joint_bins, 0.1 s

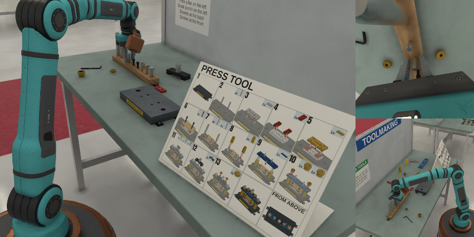R joints -14 13 89 0 78 127, 763 174 918, 0 0 -100, 92 -40 0, 26. Base. Camera -380 -830 1418, 74 47 -48, 55 -84 3

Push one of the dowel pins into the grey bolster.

128 128 127 128 129 128 0 128 128 128
